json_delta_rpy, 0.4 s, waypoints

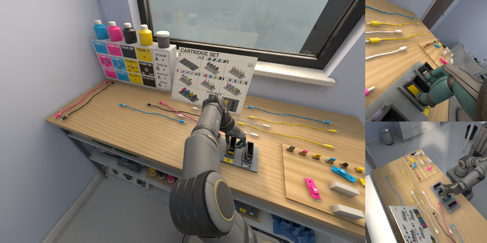R 418 118 56, 2 0 -100, 2 -100 0, 21, tips 13 23 104, 20 56 105, 5 56 105. Base. Camera 15 188 552, 65 25 -72, 36 -93 0

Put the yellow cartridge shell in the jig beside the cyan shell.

{"arm": {"position": {"x": -0.1, "y": 0.0, "z": -4.7}, "grip": 0.17, "thumb": {"thumb_x": 0.0, "thumb_y": -1.0, "thumb_z": 0.0}, "index": {"index_x": 0.0, "index_y": -1.0, "index_z": 0.0}, "middle": {"middle_x": 0.0, "middle_y": -1.0, "middle_z": 0.0}}}
